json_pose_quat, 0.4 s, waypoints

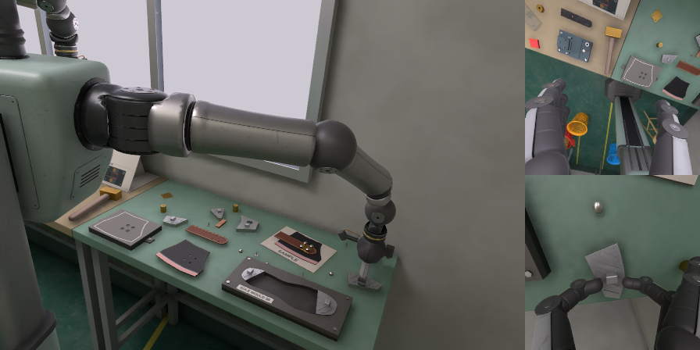R 364 -747 30, 9 -3 -100, 96 -27 9, 25, tips 0 -22 129, 23 102 129, 0 20 131, -23 102 129. L 446 190 395, 0 0 -100, 0 -100 0, 126, tips 0 76 145, 23 -74 147, 0 -74 147, -23 -74 147. Base. Camera -495 -558 701, 90 14 -42, 19 -98 8
{"right": {"position": [0.364, -0.747, 0.030], "rotation": [0.040, 0.795, 0.605, 0.024], "gripper": 0.025, "thumb": [0.000, -0.022, 0.129], "index": [0.023, 0.102, 0.129], "middle": [0.000, 0.020, 0.131], "ring": [-0.023, 0.102, 0.129]}, "left": {"position": [0.446, 0.190, 0.395], "rotation": [0.000, -1.000, 0.000, 0.001], "gripper": 0.126, "thumb": [0.000, 0.076, 0.145], "index": [0.023, -0.074, 0.147], "middle": [0.000, -0.074, 0.147], "ring": [-0.023, -0.074, 0.147]}, "base": [0.000, 0.000, 0.000]}

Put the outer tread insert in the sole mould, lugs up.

{"right": {"position": [0.364, -0.747, 0.019], "gripper": 0.013, "thumb": [0.000, -0.016, 0.129], "index": [0.023, 0.102, 0.130], "middle": [0.000, 0.014, 0.131], "ring": [-0.023, 0.102, 0.130]}}
